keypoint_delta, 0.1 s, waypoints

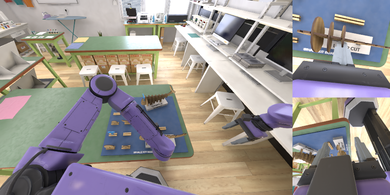R 444 518 193, -42 91 -2, 4 0 -100, 70. L 66 623 204, -2 89 45, 100 0 4, 3. Base. Camera 761, 0 75 66, 100 0 0

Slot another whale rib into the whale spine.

R501500499498500501497500501 L499511500498501499507501500 B500500499
